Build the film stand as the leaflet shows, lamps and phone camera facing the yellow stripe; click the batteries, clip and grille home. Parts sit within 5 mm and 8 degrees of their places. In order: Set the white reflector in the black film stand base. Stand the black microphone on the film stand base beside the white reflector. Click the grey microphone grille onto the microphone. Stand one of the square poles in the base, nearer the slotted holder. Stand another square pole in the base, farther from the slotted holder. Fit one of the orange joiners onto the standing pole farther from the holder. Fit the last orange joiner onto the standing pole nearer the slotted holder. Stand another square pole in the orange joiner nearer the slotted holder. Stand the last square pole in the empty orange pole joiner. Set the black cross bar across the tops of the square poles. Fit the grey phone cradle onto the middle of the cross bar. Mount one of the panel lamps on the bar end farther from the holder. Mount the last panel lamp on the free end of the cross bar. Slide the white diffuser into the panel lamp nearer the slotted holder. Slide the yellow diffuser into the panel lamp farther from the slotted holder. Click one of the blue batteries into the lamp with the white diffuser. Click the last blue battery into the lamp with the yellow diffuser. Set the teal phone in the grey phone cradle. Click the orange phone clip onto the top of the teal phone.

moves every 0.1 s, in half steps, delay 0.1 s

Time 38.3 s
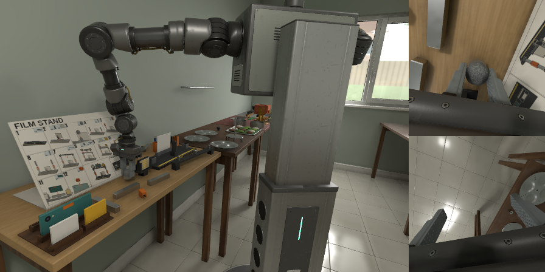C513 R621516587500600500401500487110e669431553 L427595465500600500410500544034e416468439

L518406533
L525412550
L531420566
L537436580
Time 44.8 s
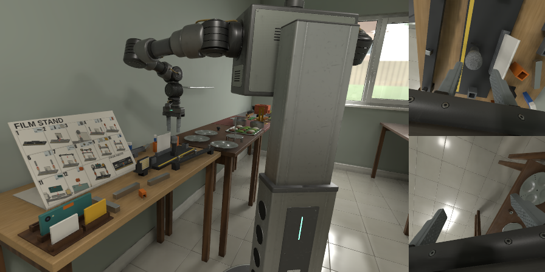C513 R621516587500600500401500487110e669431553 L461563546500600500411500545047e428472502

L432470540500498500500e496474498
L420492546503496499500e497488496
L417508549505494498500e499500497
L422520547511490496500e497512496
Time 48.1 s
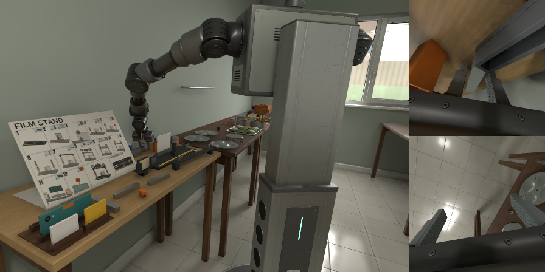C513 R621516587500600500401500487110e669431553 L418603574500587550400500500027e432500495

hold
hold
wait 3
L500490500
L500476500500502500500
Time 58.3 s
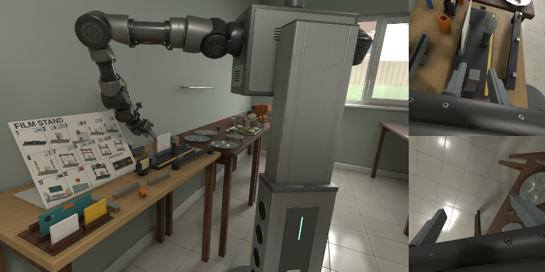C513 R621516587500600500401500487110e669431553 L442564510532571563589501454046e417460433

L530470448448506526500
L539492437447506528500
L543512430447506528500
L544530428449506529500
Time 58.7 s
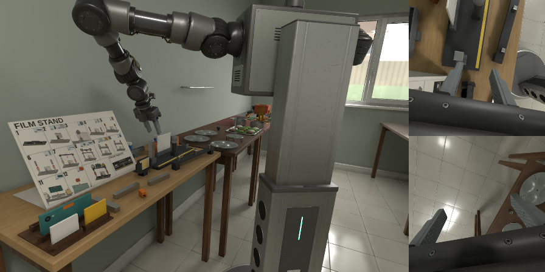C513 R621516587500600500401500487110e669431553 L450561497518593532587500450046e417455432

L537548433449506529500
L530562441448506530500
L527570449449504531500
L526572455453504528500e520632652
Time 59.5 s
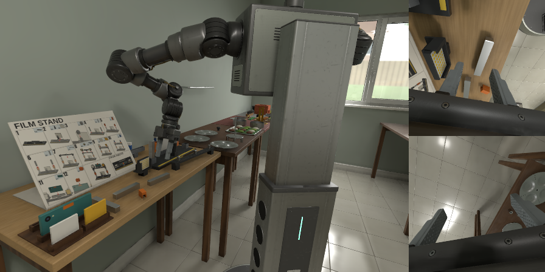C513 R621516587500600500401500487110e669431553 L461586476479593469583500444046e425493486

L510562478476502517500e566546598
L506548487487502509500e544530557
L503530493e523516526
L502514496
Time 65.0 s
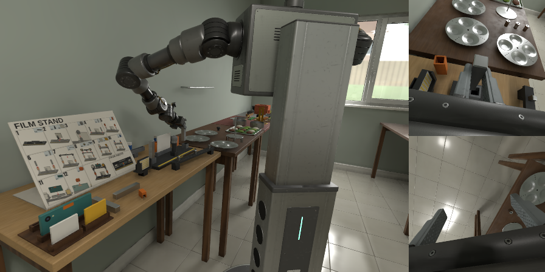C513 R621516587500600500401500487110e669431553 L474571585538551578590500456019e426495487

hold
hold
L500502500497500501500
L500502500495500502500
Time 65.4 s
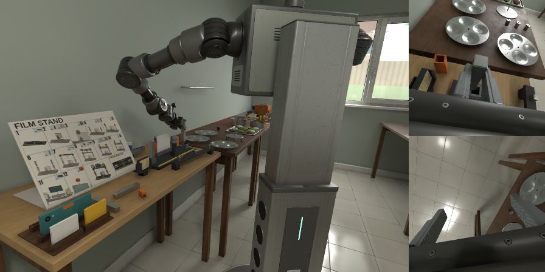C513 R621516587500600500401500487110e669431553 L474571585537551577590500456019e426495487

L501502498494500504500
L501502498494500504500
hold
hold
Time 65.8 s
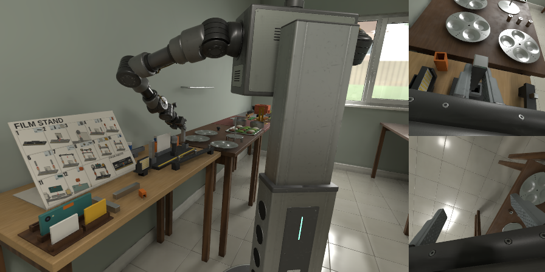C513 R621516587500600500401500487110e669431553 L474571585536555575590500456019e426494488

hold
L508504497
L516506494500498500500
L520506492
L515504492500498500500
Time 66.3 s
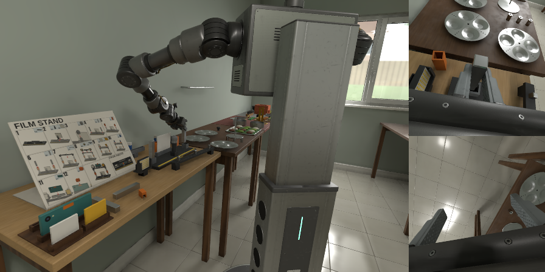C513 R621516587500600500401500487110e669431553 L476572584535555575590500457019e426495488

L509504495
hold
L500500500
hold
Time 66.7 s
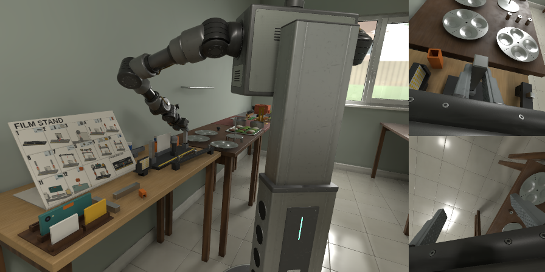C513 R621516587500600500401500487110e669431553 L477573583535555575591500457019e427496488

hold
L501500498
L501502498
L500506500
L500510500
L500512500
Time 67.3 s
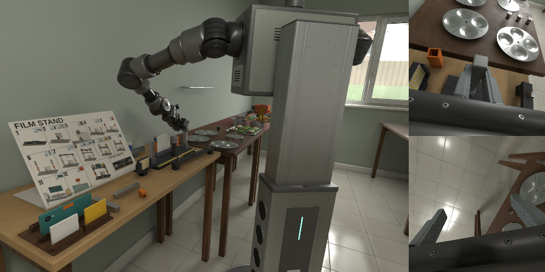C513 R621516587500600500401500487110e669431553 L477574583535555575590500457019e427496488

L501512498
L501510498
L500510500
L500510500
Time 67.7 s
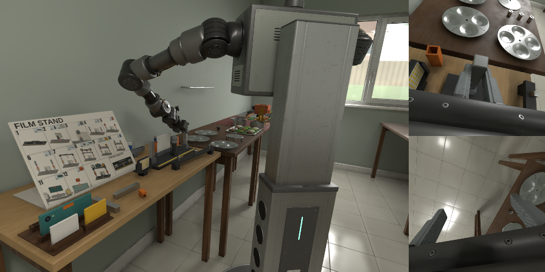C513 R621516587500600500401500487110e669431553 L477577583535555576591500457019e428498489

L500510500
L501512498
L501512498
L500512500
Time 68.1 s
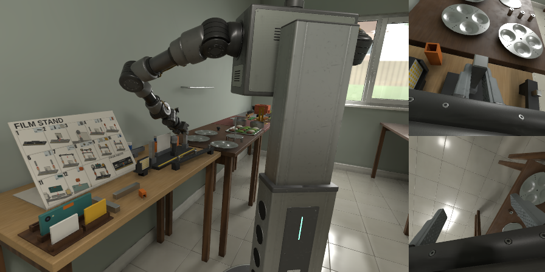C513 R621516587500600500401500487110e669431553 L477579583535555576591500457019e429499489

L500510500
L500510500
L501510498
hold
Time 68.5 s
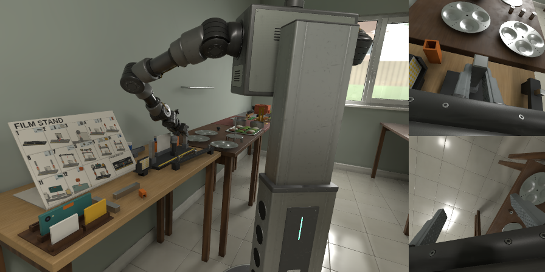C513 R621516587500600500401500487110e669431553 L477581583535555576591500458019e429501489

hold
hold
L499500502500500500500
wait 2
L500500500
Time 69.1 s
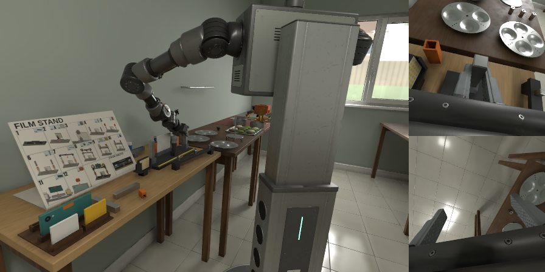C513 R621516587500600500401500487110e669431553 L477581583535555576591500458019e429501489

L500500500500500500513
hold
hold
hold
hold
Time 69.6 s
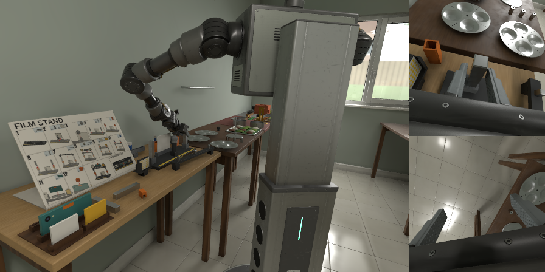C513 R621516587500600500401500487110e669431553 L477581583535555576591500457032e429501489

L500494500
L501486498497500501500
L501468498494498504500
L500448500490496506523
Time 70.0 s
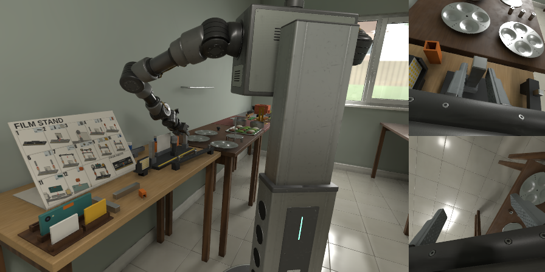C513 R621516587500600500401500487110e669431553 L477577583534558574591500458032e428498489

L496438505483496507500
L490438511476494508500
L483454525472492511500
L476478537469492514500
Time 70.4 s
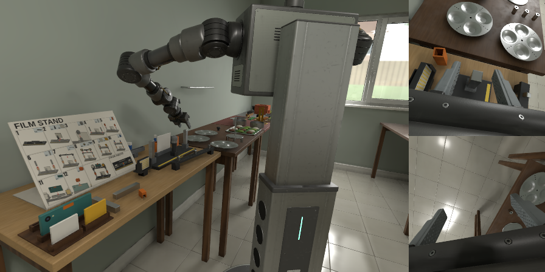C513 R621516587500600500401500487110e669431553 L475566585527569567592500462055e426488492

L467504551464490514500
L461522559465490512500
L460538561465490512500
L461548559465490512500
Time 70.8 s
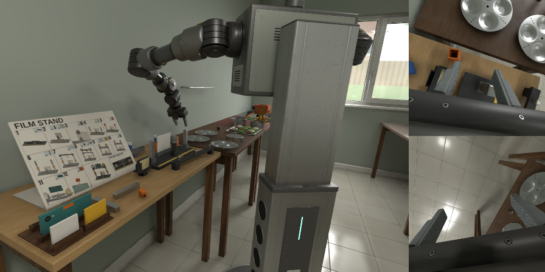C513 R621516587500600500401500487110e669431553 L467571598516587547595500469055e435484509

L464552556466490510500
L469556550469492509500e616512605
L476556540476494508500e620520591
L482552529483494507500e618534572
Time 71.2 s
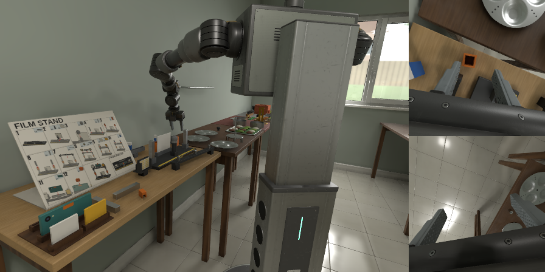C513 R621516587500600500401500487110e669431553 L461582607509595530597499474055e457487529

L488542516491496505500
L494530508
L496518503499500502500
hold
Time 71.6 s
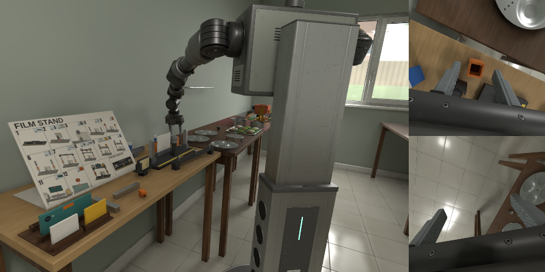C513 R621516587500600500401500487110e669431553 L460587609507596527597500476055e472493535

hold
hold
L501506498
L501516498
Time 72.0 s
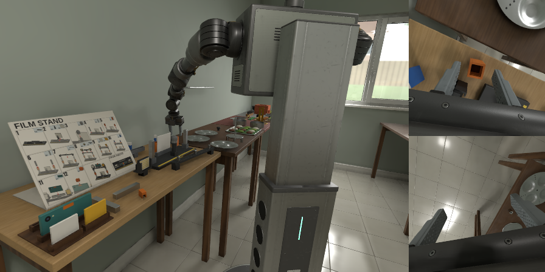C513 R621516587500600500401500487110e669431553 L460588609507596527597500476055e472494536

L500532496
L501538498
L500536500
L502524501
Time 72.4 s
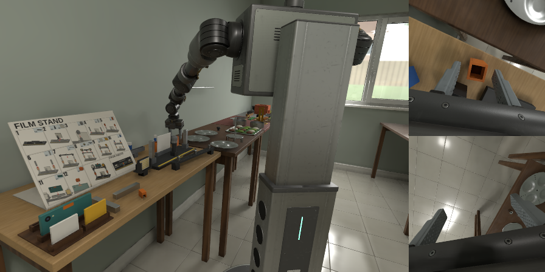C513 R621516587500600500401500487110e669431553 L460595609507596527597500475055e481502536

L500512500
L500504500
hold
L500500500500500500460
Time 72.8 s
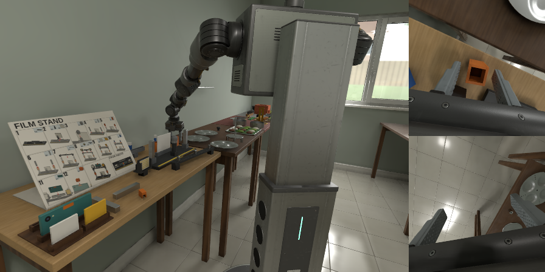C513 R621516587500600500401500487110e669431553 L460596609507596527597500475055e482504535

L500500500500500500460
L500500500500500500460
L500498500500500500460
L500498500500500500469
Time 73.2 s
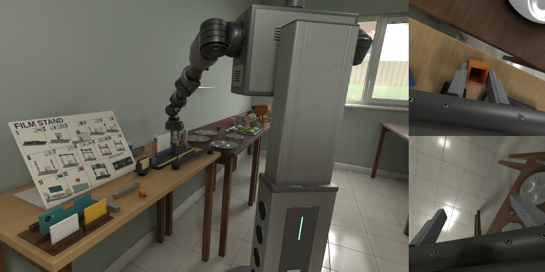C513 R621516587500600500401500487110e669431553 L460596609507596527597500476028e482504535

hold
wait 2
L498490499e485482504
L499478497e462460504
L502456492e424434497
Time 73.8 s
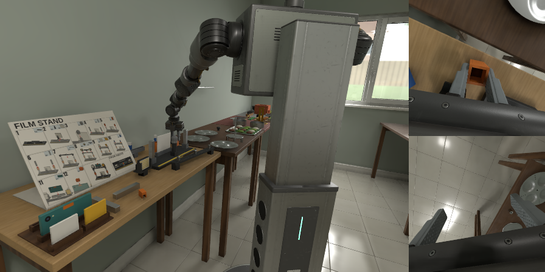C513 R621516587500600500401500487110e669431553 L460595609507596527597500476028e478500536

L508436484500504500500e398424482
L515414474500508500500e387416468
L520404463500512500500
L524400454498512499500
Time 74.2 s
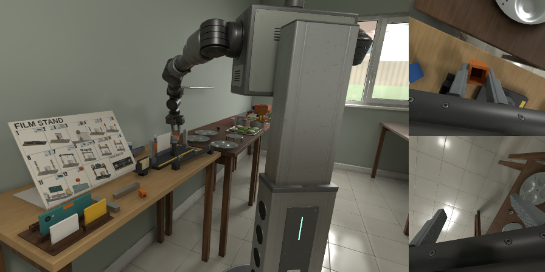C513 R621516587500600500401500487110e669431553 L462579604507596527596501471028e457484530

L529404449498512499500
L532414442498514499500
L534426434498514499500
L536448431498512499500
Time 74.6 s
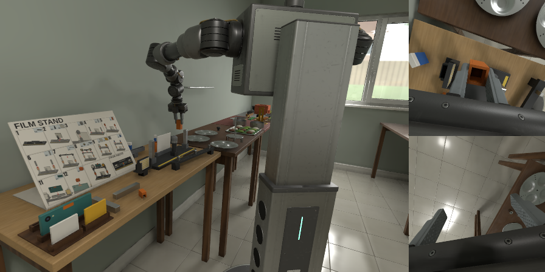C513 R621516587500600500401500487110e669431553 L468562595509596527593501463028e443471521

L536466429498510499500
L531490440496508498500
L523504456496506498500
L515516474498504499500
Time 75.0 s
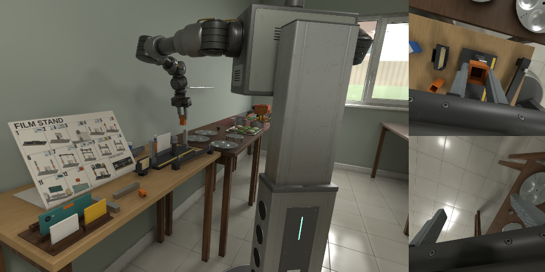C513 R621516587500600500401500487110e669431553 L475557581511596525590501457028e437469515

L508518488
L502512496
hold
hold
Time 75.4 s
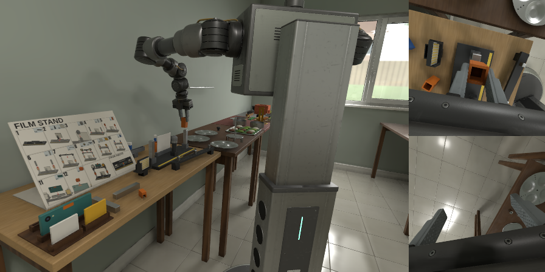C513 R621516587500600500401500487110e669431553 L475559579512596525590500456028e437470514

L504506506501500498500
L506510514504500497500
L509512518504500497500
L507510517504500497500
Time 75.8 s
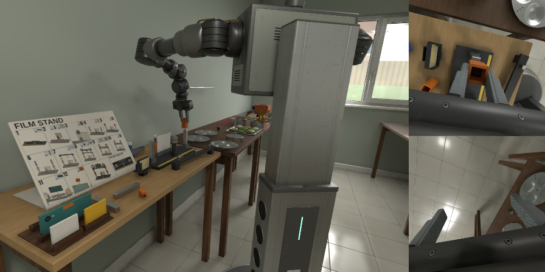C513 R621516587500600500401500487110e669431553 L477561582513596526590500456028e438472515

L504506511
hold
hold
hold
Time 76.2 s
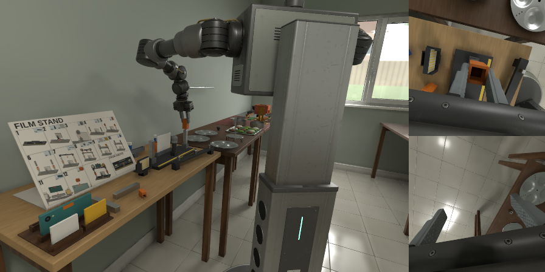C513 R621516587500600500401500487110e669431553 L477561583514595527590499456028e438472515

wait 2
L500502500
L502504501
L502506501
L500508500
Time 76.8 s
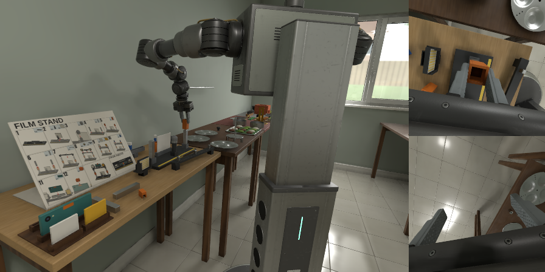C513 R621516587500600500401500487110e669431553 L477562583514595527590499456028e438473516

L500512500
L500512500
L500510500
L500510500
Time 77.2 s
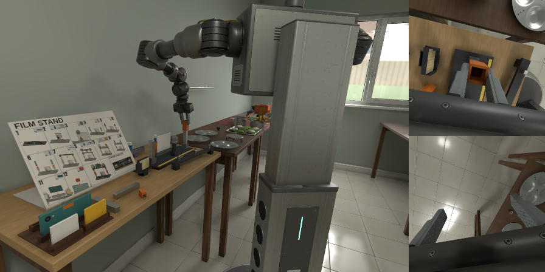C513 R621516587500600500401500487110e669431553 L477564583514595527590499456028e439474516

L500512500
L500512500
L500512500
L500512500
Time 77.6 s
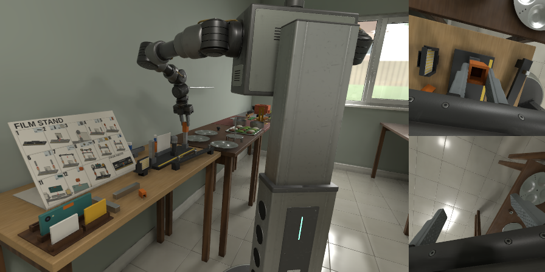C513 R621516587500600500401500487110e669431553 L477567583514595527590499456028e439476516

L501510498
L501510498
L500512500
L500512500
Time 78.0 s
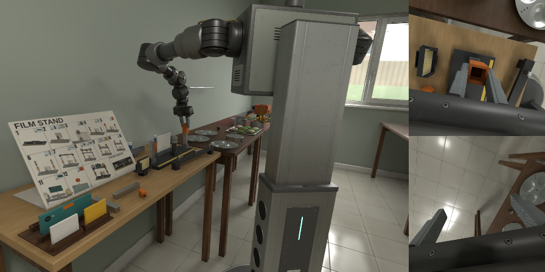C513 R621516587500600500401500487110e669431553 L477570583514595527590499456028e440477516

hold
hold
L500500500
hold
hold
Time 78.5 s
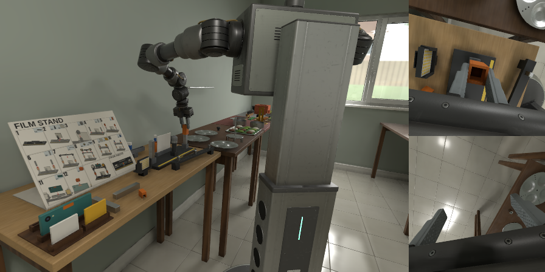C513 R621516587500600500401500487110e669431553 L477570583514595527590499456028e440478516

hold
hold
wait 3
L500500500500500500513
hold
